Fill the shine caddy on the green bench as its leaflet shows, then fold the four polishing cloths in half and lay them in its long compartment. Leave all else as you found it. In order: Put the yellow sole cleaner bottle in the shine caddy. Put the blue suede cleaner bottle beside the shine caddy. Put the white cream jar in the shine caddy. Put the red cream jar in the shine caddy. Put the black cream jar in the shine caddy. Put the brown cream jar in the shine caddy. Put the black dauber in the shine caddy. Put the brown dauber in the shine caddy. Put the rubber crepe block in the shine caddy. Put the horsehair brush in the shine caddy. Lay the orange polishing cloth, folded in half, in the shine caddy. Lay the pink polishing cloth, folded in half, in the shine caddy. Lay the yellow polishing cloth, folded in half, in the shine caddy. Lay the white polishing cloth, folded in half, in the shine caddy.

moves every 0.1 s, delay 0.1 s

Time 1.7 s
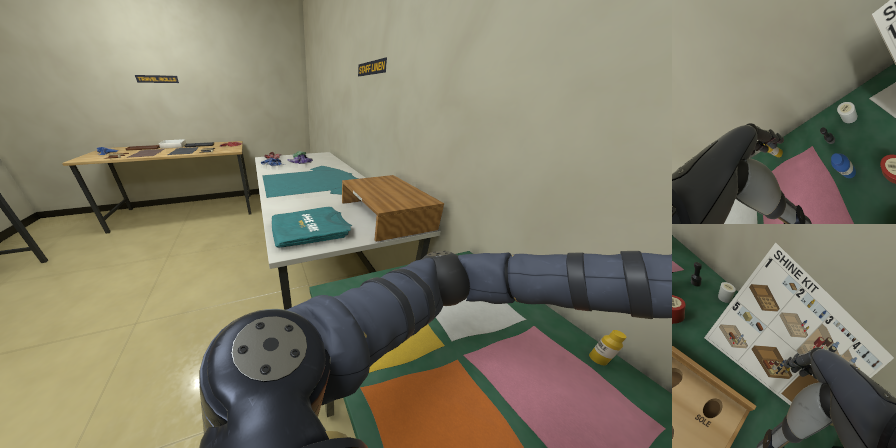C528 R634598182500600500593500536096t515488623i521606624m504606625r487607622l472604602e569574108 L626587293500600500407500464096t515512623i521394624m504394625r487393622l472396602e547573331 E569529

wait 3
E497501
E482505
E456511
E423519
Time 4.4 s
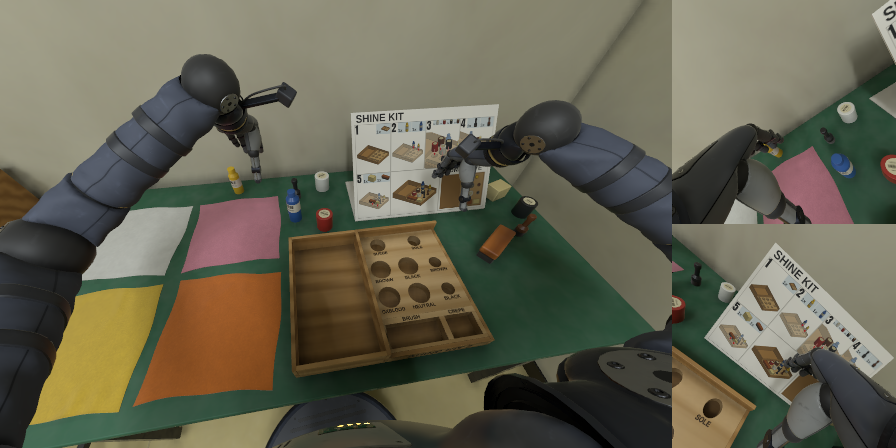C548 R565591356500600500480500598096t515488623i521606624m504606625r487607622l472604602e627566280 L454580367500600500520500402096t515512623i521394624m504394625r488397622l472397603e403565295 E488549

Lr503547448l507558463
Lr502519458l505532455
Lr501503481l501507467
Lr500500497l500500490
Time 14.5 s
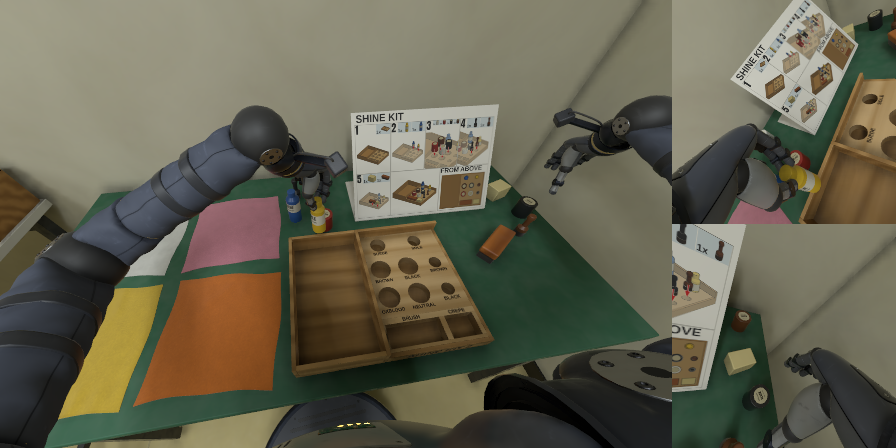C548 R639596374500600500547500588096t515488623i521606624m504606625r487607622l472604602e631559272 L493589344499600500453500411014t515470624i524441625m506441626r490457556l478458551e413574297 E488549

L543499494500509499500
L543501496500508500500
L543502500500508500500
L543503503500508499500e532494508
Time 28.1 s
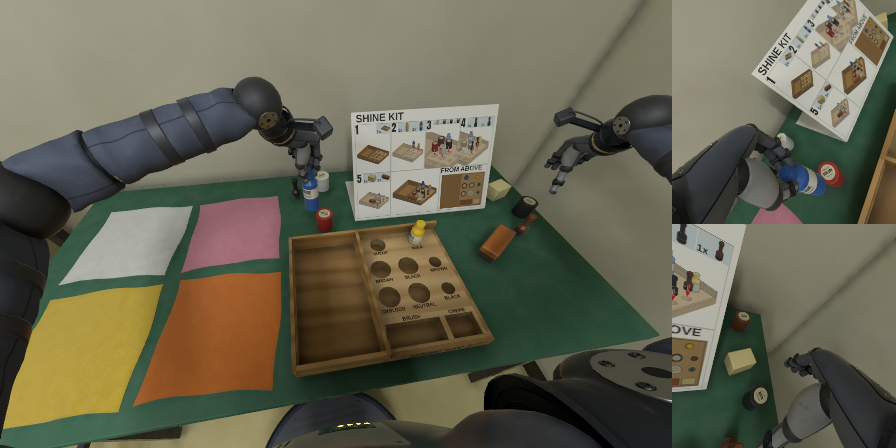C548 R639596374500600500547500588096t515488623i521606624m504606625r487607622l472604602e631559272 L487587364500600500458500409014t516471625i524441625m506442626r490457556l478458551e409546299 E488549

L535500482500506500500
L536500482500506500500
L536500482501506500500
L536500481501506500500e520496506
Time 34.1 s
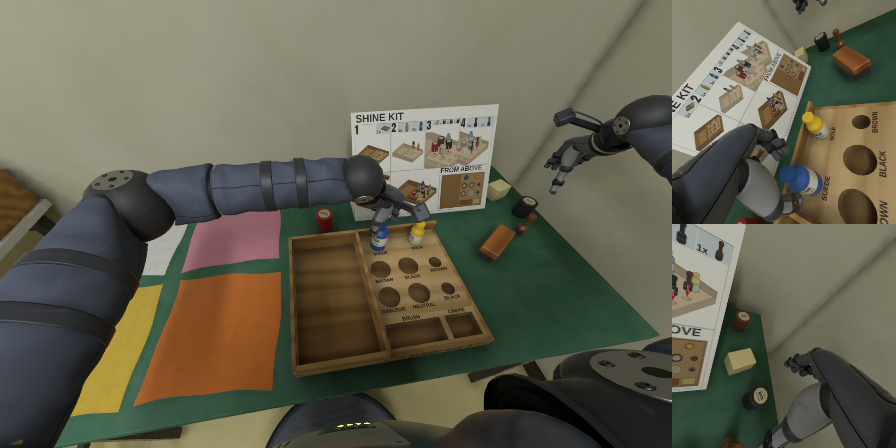C548 R639596374500600500547500588096t515488623i521606624m504606625r487607622l472604602e631559272 L527607344499600503438502421050t515486624i524421625m506421625r490459563l478460557e433555305 E488549

Lr500500502l500500502
Ll500500502
hold
L500499499r500501501
L500495499
L500490500499500500500
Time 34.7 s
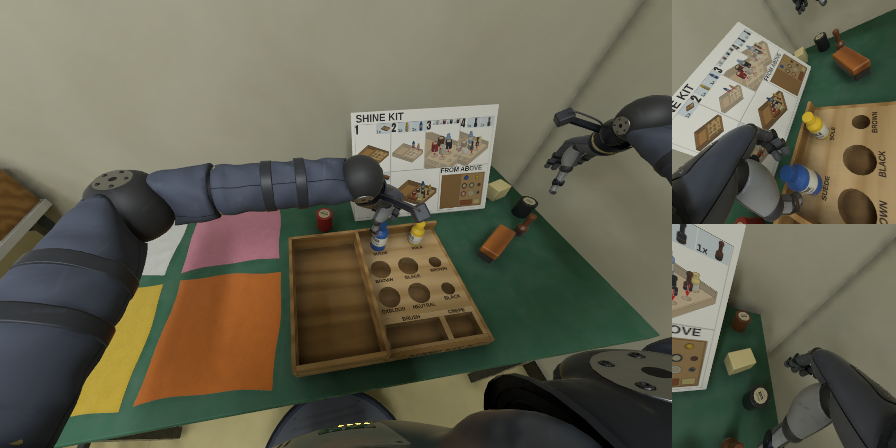C548 R639596374500600500547500588096t515488623i521606624m504606625r487607622l472604602e631559272 L527607343499600503438502421050t515486624i524421625m506421625r490459565l478460559e433555305 E488549

L499485500
L499481501499500500500t500504500i499496500m500496500
L497478503499499499500t500510500i499490500m500490500
L493479506499497499500i500491500
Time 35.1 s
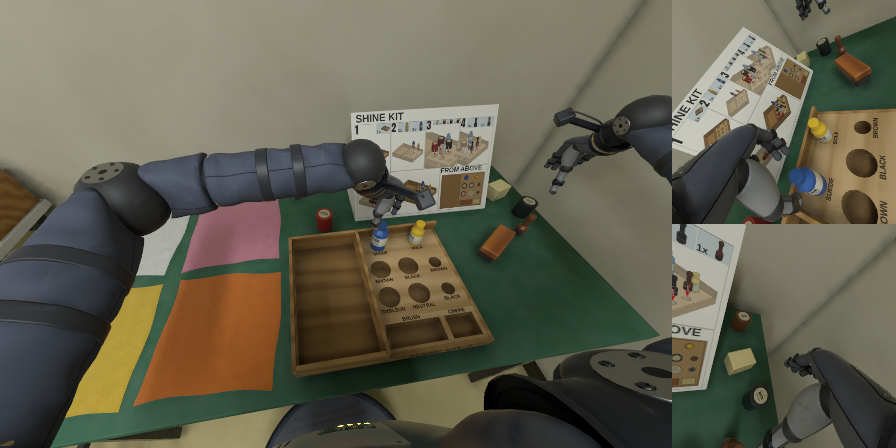C548 R639596374500600500547500588096t515488623i521606624m504606625r487607622l472604602e630559272 L526599344500600501439501421058t515490624i523416625m506417626r490460566l478460559e433551305 E488549

L483486514500494499500
L474493522502491499500
L469499526503489499500e480498496
L468501527503488498500e481498496
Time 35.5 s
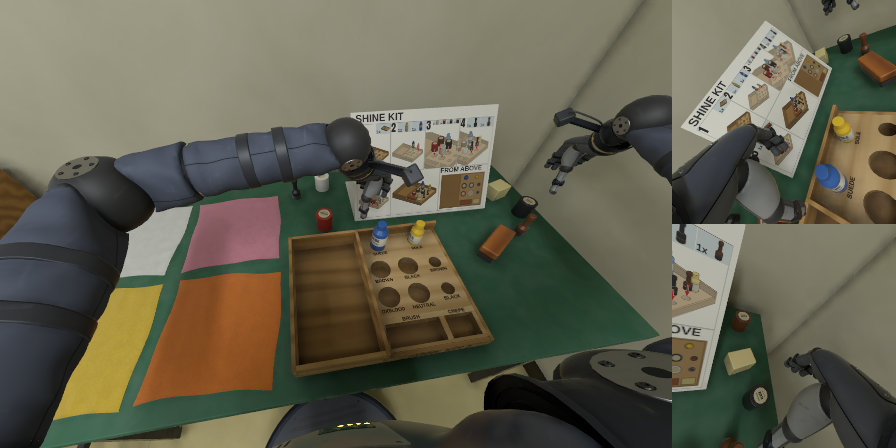C548 R639596374500600500547500588096t515488623i521606624m504606625r487607622l472604602e630559272 L519595351501600503447503415069t515496624i524411625m506411625r490460566l478460560e429550304 E488549

L467501527503488498500
L467501527503488499500
L468502528503488499500
L470503529503489499500
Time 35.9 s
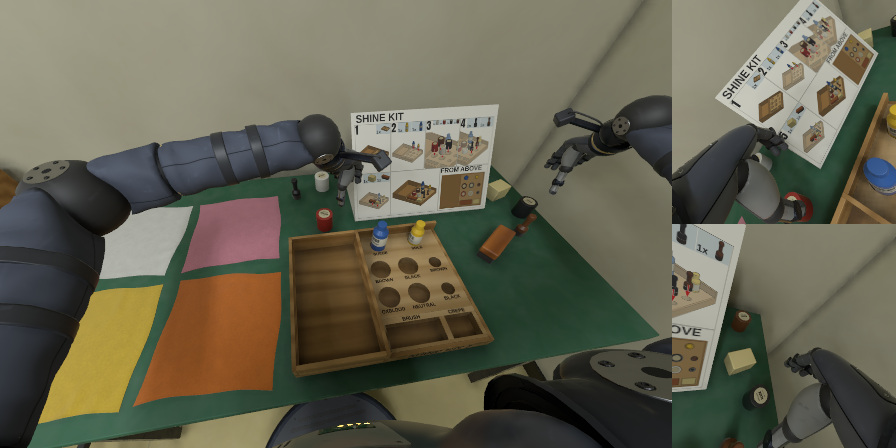C548 R639596374500600500547500588096t515488623i521606624m504606625r487607622l472604602e631559273 L503596364502600508465508407069t515496624i524411625m506411625r490460566l478460560e420551303 E488549

L476506531503491499500
L483509534504493499500
L488512536504494499500e510507503
L490514537504495499500e514506504
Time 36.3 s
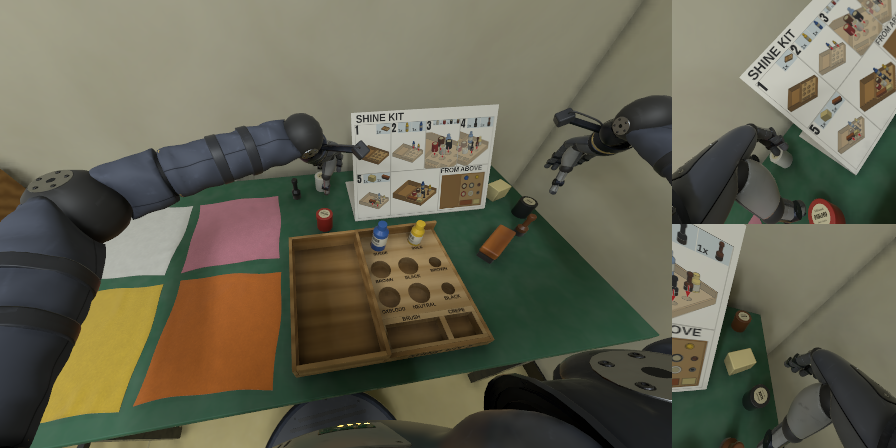C548 R639596374500600500547500588096t515488623i521606624m504606625r487607622l472604602e631559272 L495599377503599512475512404069t515496624i524411625m506411625r490460566l478460560e420553302 E488549

L491514538504495499500
L491514538505495500500
L490515538505495500500
L491515538504495499500
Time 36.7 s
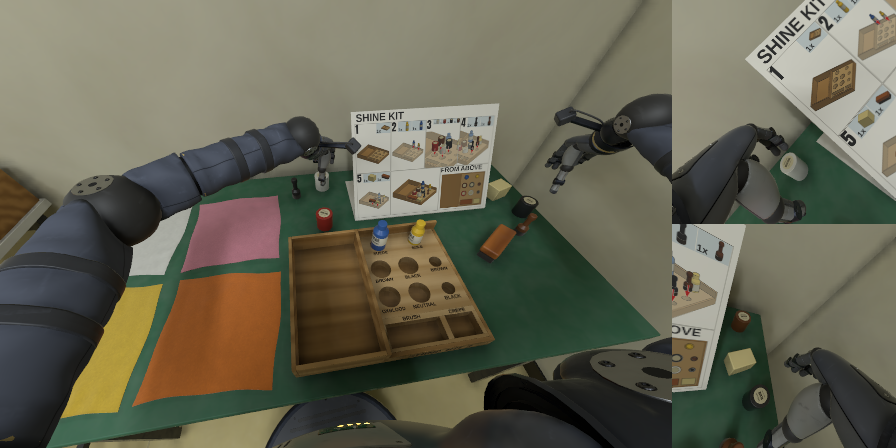C548 R639595374500600500547500588096t515488623i521606624m504606625r487607622l472604602e631559272 L491604394502598518482518403069t515496624i524411625m506411625r490460566l478460560e427556304 E488549

L492516536504495499500
L493518532504496499500
L495522522503498500500
L497525512502499500500
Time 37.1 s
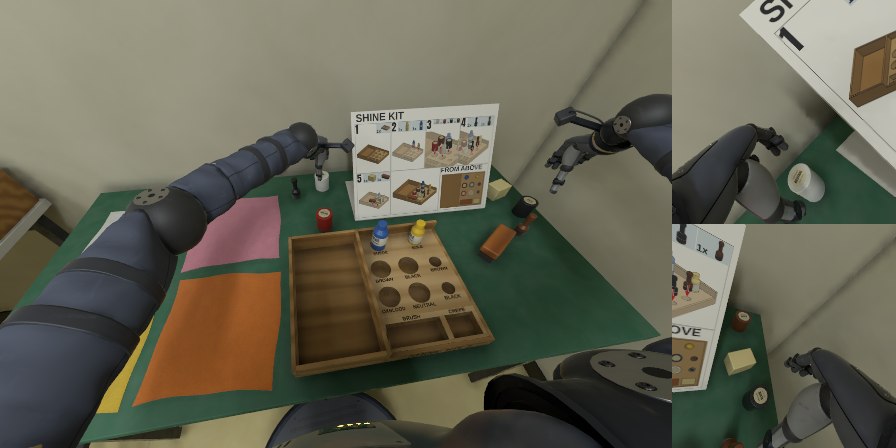C548 R639595374500600500547500588096t515488623i521606624m504606625r487607622l472604602e630559272 L488612408503597522489522403069t515496624i524411625m506411625r490460566l478460560e440562305 E488549

L499525505
L500522502
L500517502
L500512501
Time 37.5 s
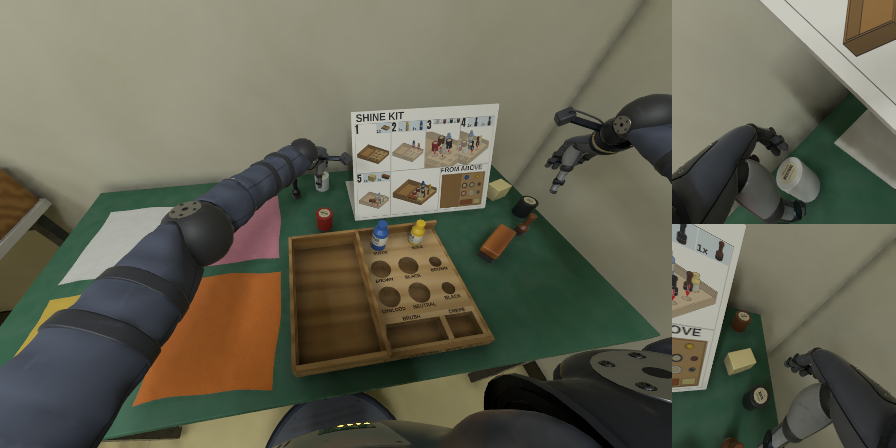C548 R639595374500600500547500588096t515488623i521606624m504606625r487607622l472604602e631559272 L487623411503597523489524403069t515496624i524411625m506411625r490460566l478460560e451569304 E488549

L500506500
hold
hold
hold
Lt500495500i500505500m500504500
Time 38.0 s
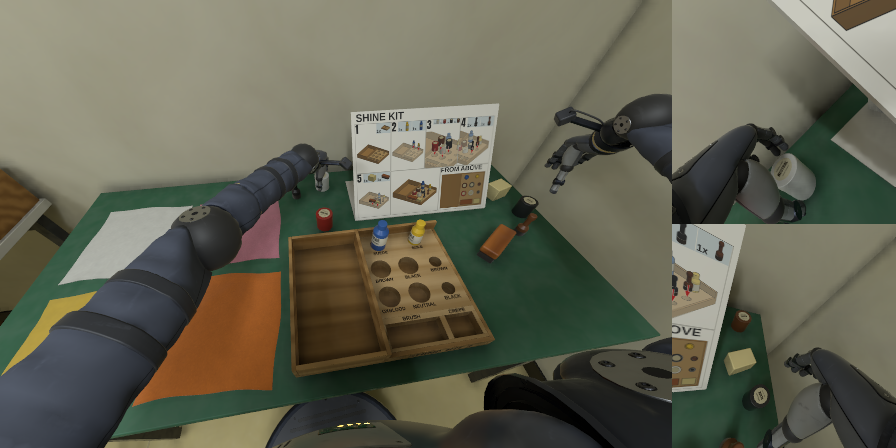C548 R639595374500600500547500588096t515488623i521606624m504606625r487607622l472604602e631559273 L487624411502597524489524403069t515496624i524411625m506411625r490460566l478460560e452570303 E488549

Lt500494500i500506500m500505500
Lt500494500i500506500m500505500
Lt500495500i500506500m500505500
Lt500495500i500505500m500505500
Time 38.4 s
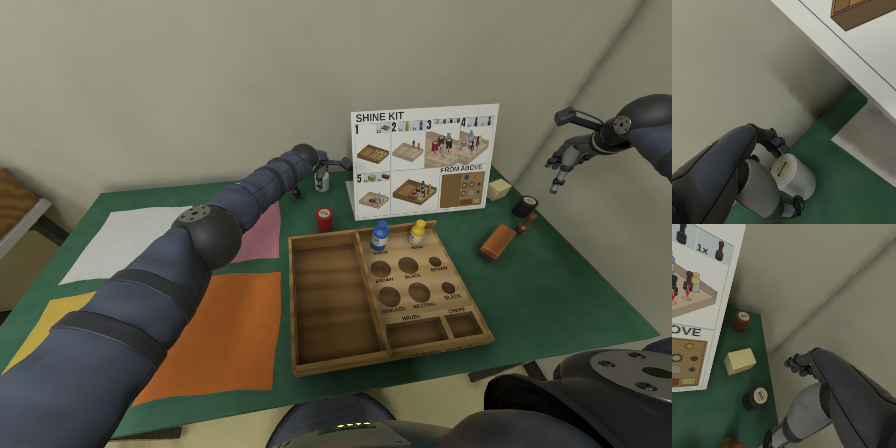C548 R639595374500600500547500588096t515488623i521606624m504606625r487607622l472604602e631559273 L487624411502597524489524403057t515489624i524418625m506417626r490460566l478460560e452570303 E488549

Lt500496500i500505500m500505500
Lt500496500i500505500m500505500
Lt500496500i500505500m500505500
Lt500496500i500505500m500505500
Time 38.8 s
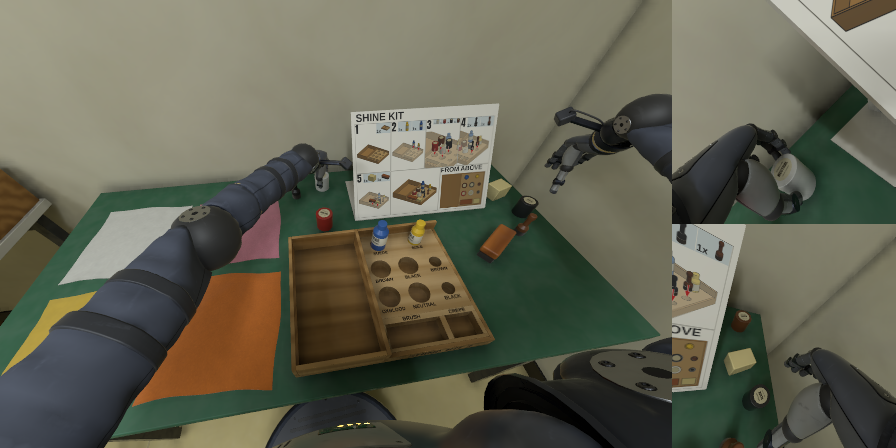C548 R639595374500600500547500588096t515488623i521606624m504606625r487607622l472604602e630559273 L487624411502597524489524403047t515485624i524423625m506422626r490460566l478460560e452570303 E488549

Lt500501500i500499500m500505500
Lt500498500i499501500m500501500
Lt501491499i499504500m500503499r500500499l501500499
Lt501485498i499507499m500505498r500500497l501500497
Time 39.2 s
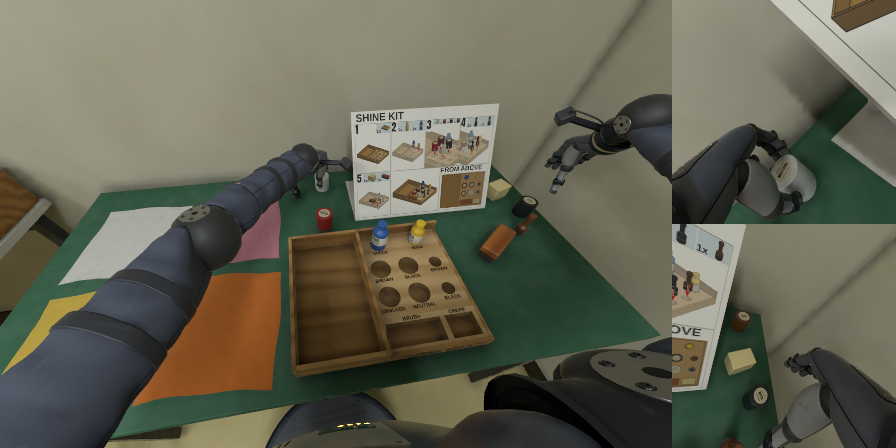C548 R639595374500600500547500588096t515488623i521606624m504606625r487607622l472604602e630559273 L487624411502597524489524403044t515484624i524425626m506425626r490460566l479460559e452570303 E488549

Lt501485498m500507498
Lt501485498i499509499m500508498r500500497l501500497
Lr500500497l500500498
Ll500500498
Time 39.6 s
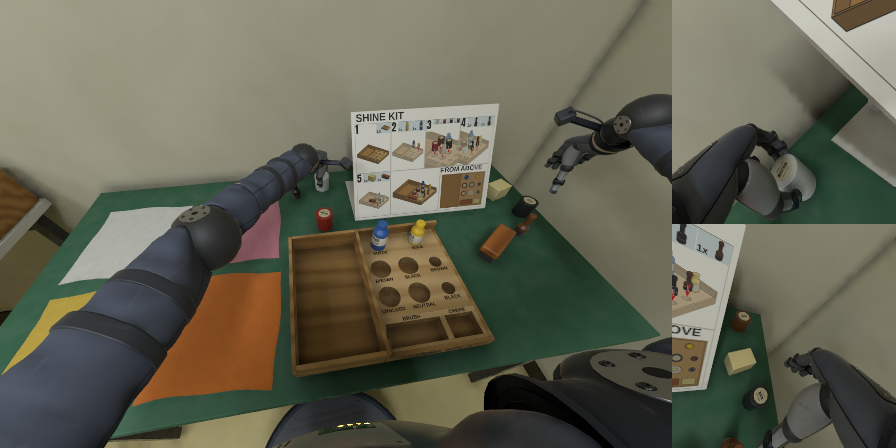C548 R639595374500600500547500588096t515488623i521606624m504606625r487607622l472604602e630559273 L487624411502597524489524403042t515483624i523426626m506426625r490460562l479460556e452570303 E488549

Lt500485497r500500497l500500498
hold
L500499500r500499497l500499498
L500495499
L500490498
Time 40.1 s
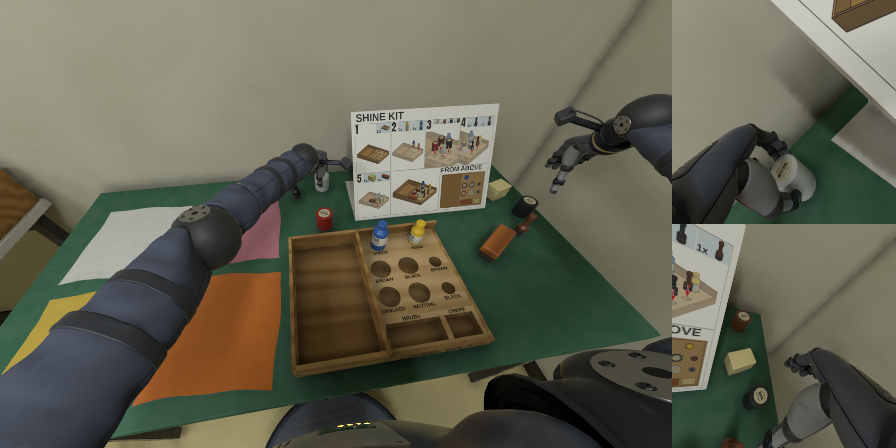C548 R639595374500600500547500588096t515488623i521606624m504606625r487607622l472604602e630559272 L487623411502597523489524403042t515483624i523426626m506426625r490459558l479460553e451569303 E488549

L499484497r499499499l500499498e485489503
L500479495
L501476490
L500477483500502500500r500499499
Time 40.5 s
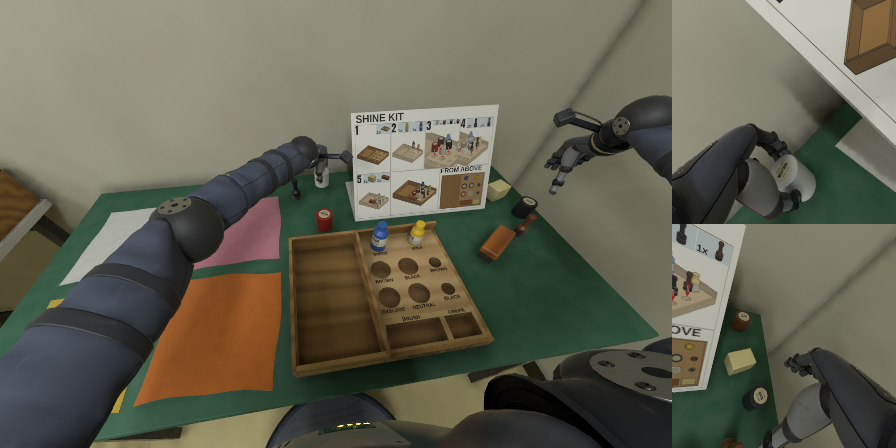C548 R639596374500600500547500588096t515488623i521606624m504606625r487607622l472604602e631559272 L488617409502597524489524403042t515483624i523426626m506426625r490459557l478459551e446566304 E488549

L499477473500503500500
L499479464500504500500
L500481458500504500500e456487493
L500482457500505499500e462487493
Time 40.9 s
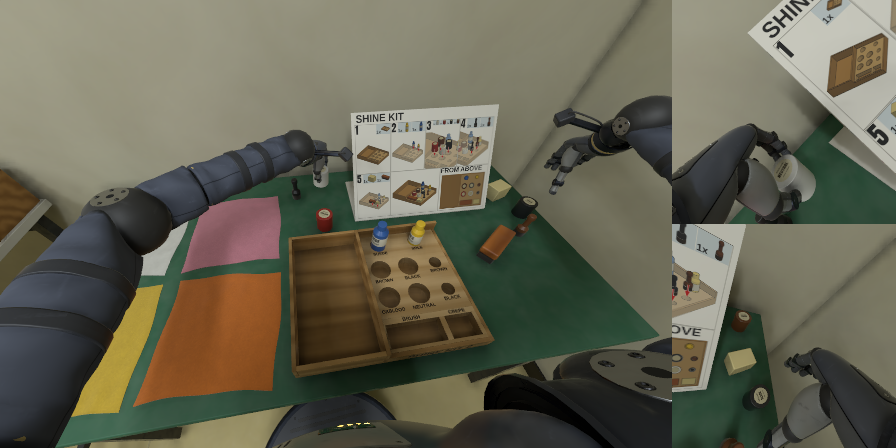C548 R639596374500600500547500588096t515488623i521606624m504606625r487607622l472604602e631559272 L488608397503597524485524404042t515483624i523426626m506426625r490458556l478459551e428561304 E488549

L501484456499506499500e464489490
L502486456499506500500e470493490
L505490456499507500500e476496491
L508493456500508500500e479497491
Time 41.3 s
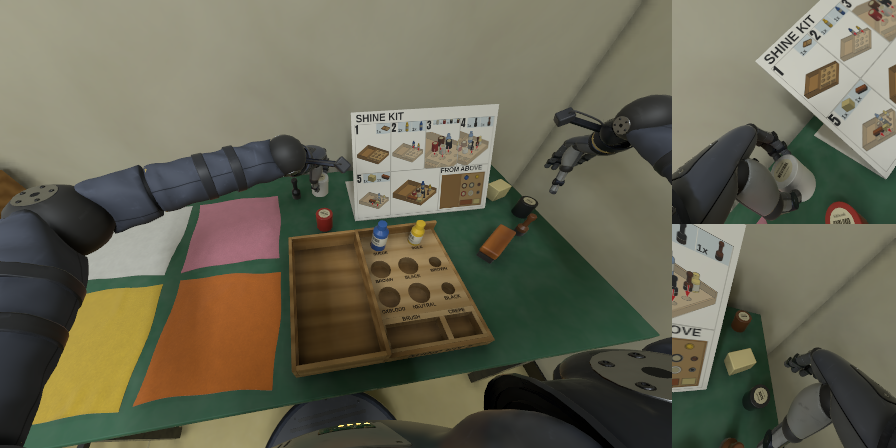C548 R639596374500600500547500588096t515488623i521606624m504606625r487607622l472604602e631559272 L489602376506597524476525406042t515483624i523426626m506426625r490458556l478459551e410557299 E488549

L510497455500509500500e482496492
L511499455499510500500
L512500456499510500500
L512499456499510500500
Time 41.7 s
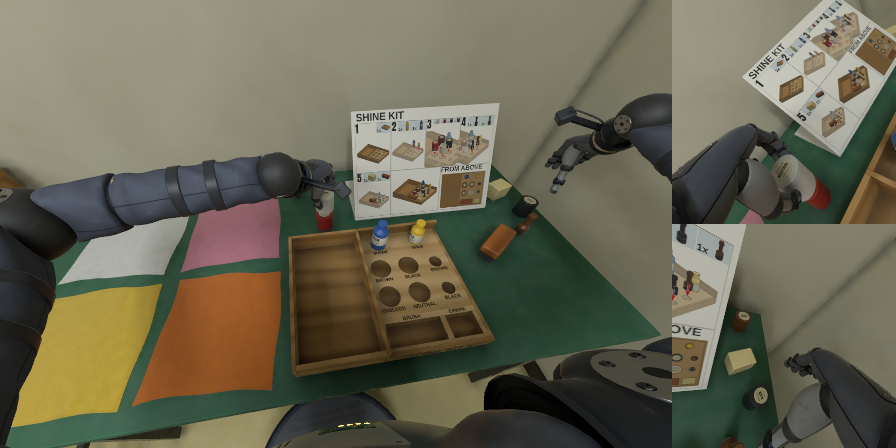C548 R639595374500600500547500588096t515488623i521606624m504606625r487607622l472604602e630559273 L493600356509597523464525410042t515483624i523426626m506426625r490458556l478459551e403555296 E488549

L512500455499510500500e491498495
L512499455500510500500
L512499456500510500500
L513500457499510500500
